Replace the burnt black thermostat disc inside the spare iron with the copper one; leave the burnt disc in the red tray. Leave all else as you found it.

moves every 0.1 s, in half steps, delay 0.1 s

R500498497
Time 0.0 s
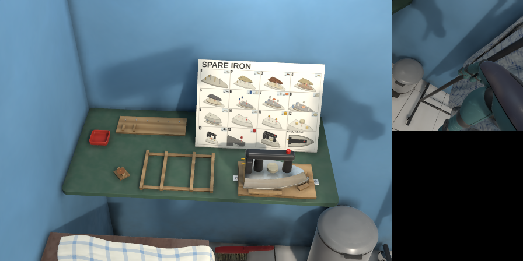C543 R689743465500600500510500599096t515488623i521606624m504606625r487607622l472604602e682633372

B502501503
B507505511
B514511523
B521518534
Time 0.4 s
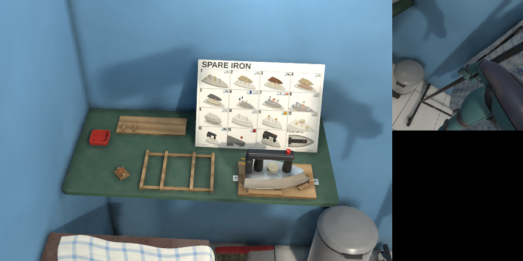C543 R686743467500600500508500600096t515488623i521606624m504606625r487607622l472604602e681633373

B527523544
B532528554
B536532562
B540536569
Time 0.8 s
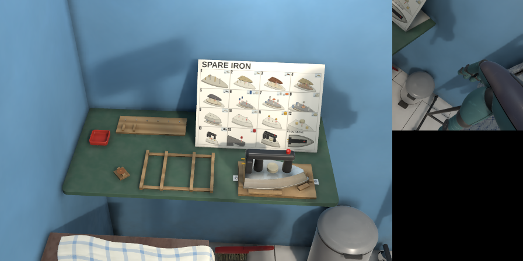C543 R658743483500600499494500600096t515488623i521606624m504606625r487607622l472604602e668633387

B543539574
B545541578
B546542580
B546542581
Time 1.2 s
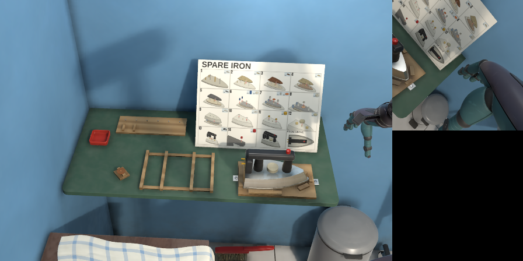C543 R610743499500600499472501596096t515488623i521606624m504606625r487607622l472604602e642633407

B545542579
B544540576
B541537571
B538533565
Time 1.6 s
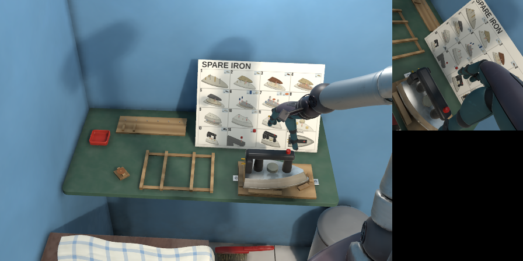C543 R557743503500600499451501587096t515488623i521606624m504606625r487607622l472604602e610633421

B533530557
B529525549
B523519539
B517513528
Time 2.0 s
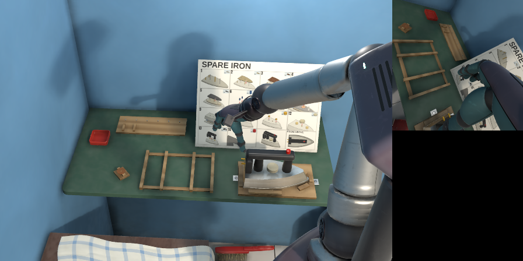C543 R520743499501600500437501578096t515488623i521606624m504606625r487607622l472604602e584633427

B510508517
hold
hold
hold
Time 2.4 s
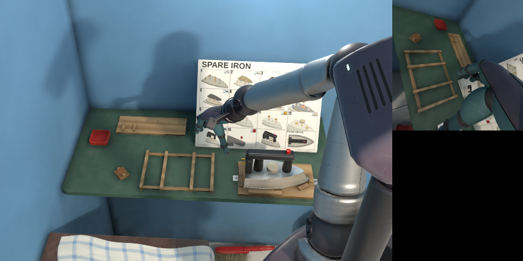C543 R511743497501600500434501575096t515488623i521606624m504606625r487607622l472604602e575633428

R501500501
hold
hold
hold
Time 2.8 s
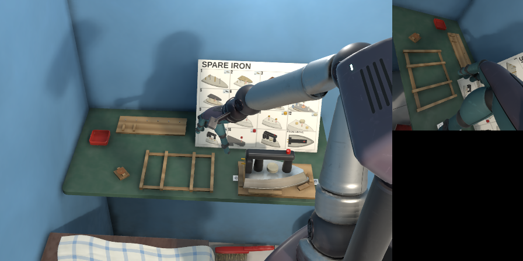C543 R512743497500600500434501575096t515488623i521606624m504606625r487607622l472604602e575633428

hold
Rm500497500
Ri498500500m500480498r500487501l500497502
Ri496500500m500453483r500460494l502476507
Ri495500500m502444459r502439468l506444494
Rm502460454r503448451l507439465
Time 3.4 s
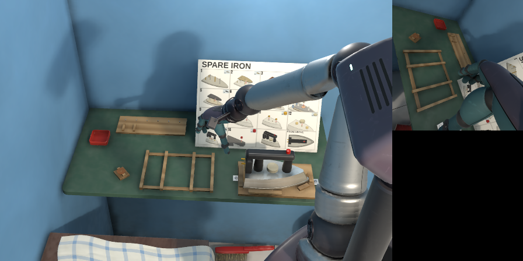C543 R512743497500600500434501575086t515488623i518605624m504572617r487579620l473590608e575633428

Ri498500500m502483466r502474452l505461454
Rr501495473l502489464
Rl500500487
Rt500502501i499498501m500500499l500501494
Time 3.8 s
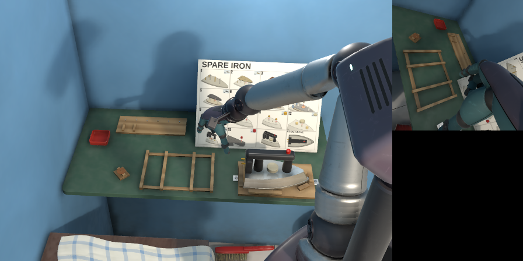C543 R512743497500600500434501575071t515488623i516605624m506543576r490540569l479538565e575633428

R505494497503508500500t500512501i499489501r500500499
R511488497503520500500i500488501
R515482495506534500500t500513501i500488500
R518476492507542501500i500489500
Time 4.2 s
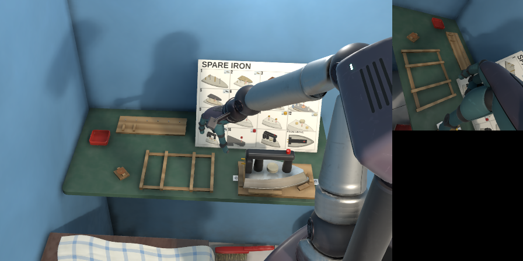C543 R512742497501600500437500578058t515496625i515595626m506543575r490540566l478539560e574632426

R521472492510546501500t500505498i500487500e449486425
R521470492511548502500t500509499i500487500e462490431
R524468494510552504500t500511500i500488500
R525468496512556505500t500512500i500495500
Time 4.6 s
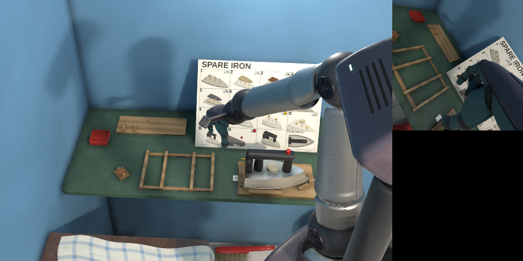C543 R515739496501600505457496590041t515506624i515580625m506543575r490540566l478539560e565630415

R527464494513562506500t500511500i500495500
R531460493515570508500t500501500i500499500
R534454492516578509500t500509499i501486498m500500498r500500499l501500499
R536452492516582512500t500501500i500498500m500501500r501500500l501500500
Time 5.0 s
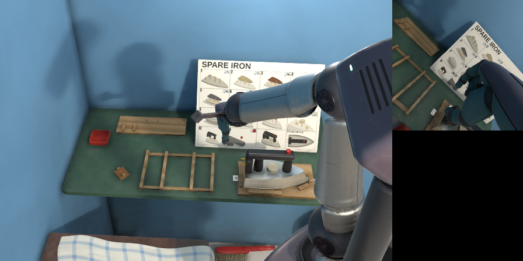C543 R519734495501599511489490599025t515518624i515574625m506543575r490540566l478539560e564629407

R536452492518584513500t500504500m500500501r500500501
R538454491516584515500t501513498i501490498m500500499r500500499l500500499
R538454491517584517500t500501500i500502500m500500501r499500500l500500501
R538456491515584519500
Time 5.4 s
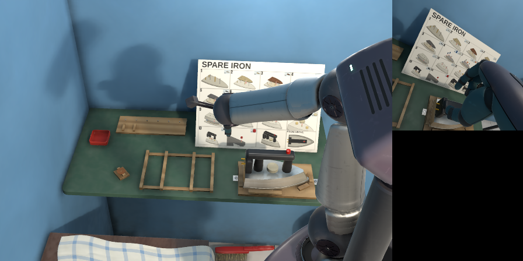C543 R525726495501598520535481592018t515523624i516569625m506543574r490540566l479539559e564628404

R538456491517584520500m500500501r500500501l500500501
R538456491515582522500
R538456491517582523500
R538456491517580526500
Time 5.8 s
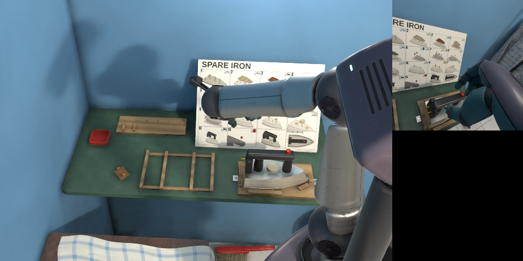C543 R531718494501596529575480564020t515522624i516571625m506544575r490540566l479539560e563629404

R538456491516580527500
R535456491516578530500
R534460492514570526500
R528468493513556522500
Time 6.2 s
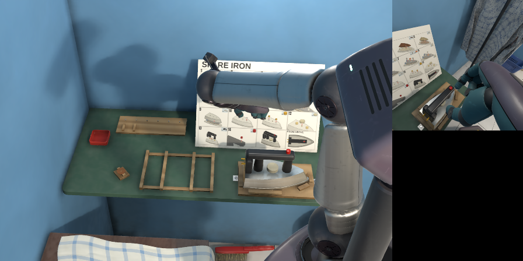C543 R536711492501593537597489523020t515522624i516572625m506543574r490540566l479539560e562629405

R521478495509540516500
hold
hold
hold
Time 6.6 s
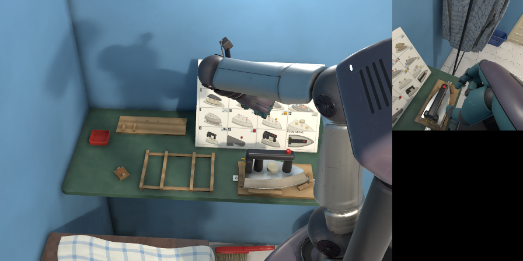C543 R540707492502591542600499496020t515522624i516572625m506543574r490540566l479539560e562629405

R503498500
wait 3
R504498498
R507498498
hold
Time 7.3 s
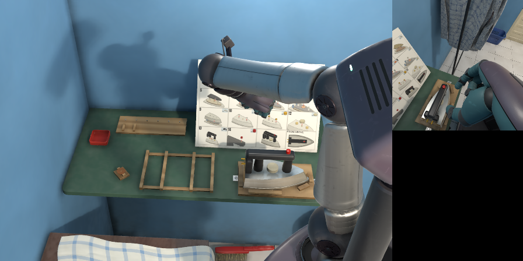C543 R540707492502590543600500495020t515522624i516572625m506543574r490540566l479539560e562629405

hold
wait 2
R503502500
R503508500e500508503
R503520500e500520503
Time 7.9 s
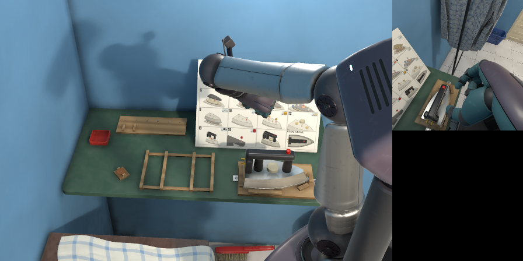C543 R541707492502590543600500495020t515522624i516572625m506543574r490540566l479539560e563629405

R503532500e501534501
R501544499e500546500
R501556499e499552501
R501564499e495556503
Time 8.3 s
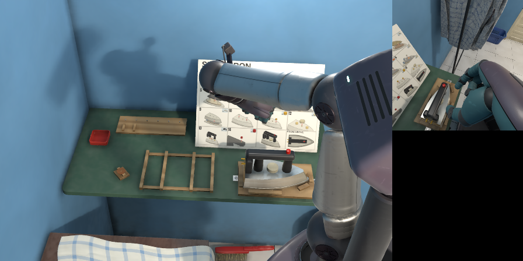C543 R540712492502590543600500495020t515522624i516572625m506543574r490540566l479539560e563633405

R503562500e497556503
R503558500e499556501
R503556500e500556500
R503556500e500556500
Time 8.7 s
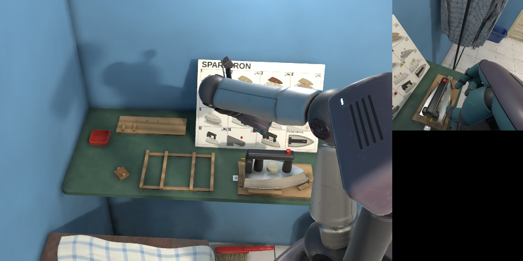C543 R540722492502590543600500495020t515522624i516572625m506543574r490540566l479539560e562642405

R503556500e500556500
R503554500e500556500
R501554499e500556500
R501556499e500556500
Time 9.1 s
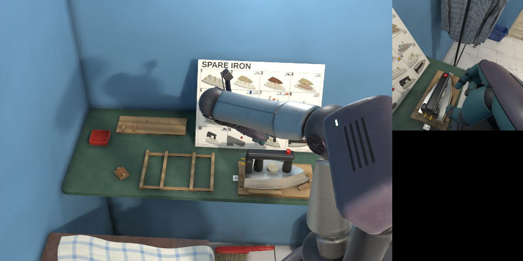C543 R541732492502590543600500495020t515522624i516572625m506543574r490540566l479539560e562651406

R501554499e500556500
R503554500e500556500
R503552500e500556500
R503552500e500556500
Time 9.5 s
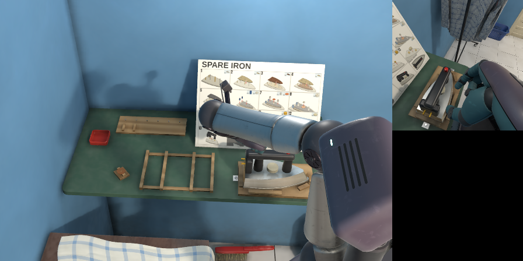C543 R540741492502590543600500495020t515522624i516572625m506543574r490540566l479539560e562660406

R503554500e500556500
R503554500e500556500
R503556500e500556500
R503556500e500556500
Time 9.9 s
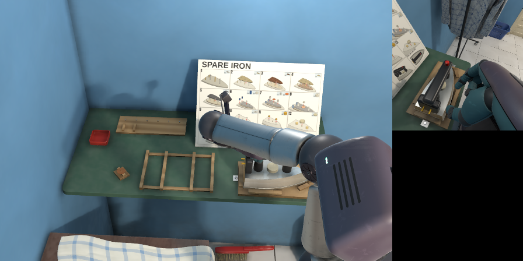C543 R540750492502590543600500495020t515522624i516572625m506543574r490540566l479539560e562669405

R501554499e500556500
R501546499e503556500
R501536499e504548498
R503522500e504534498
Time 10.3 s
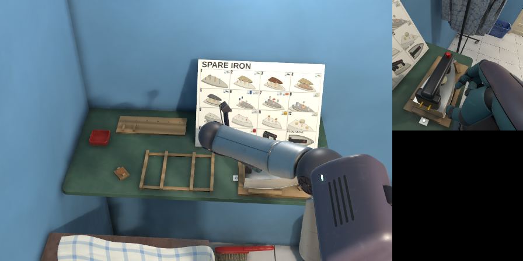C543 R540758492502590543600500495020t515522624i516572625m506543574r490540566l479539560e562678405

hold
hold
hold
hold
R502520507499502501500
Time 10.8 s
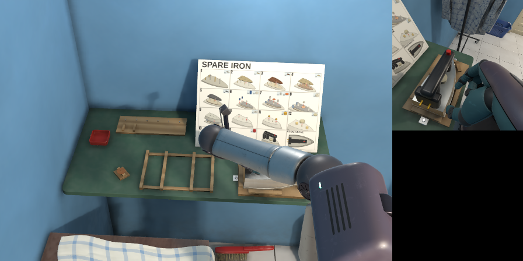C543 R540760492502590543600500495020t515522624i516572625m506543574r490540566l479539560e563683405

R501540517
R500560527
R499570531
R500570530
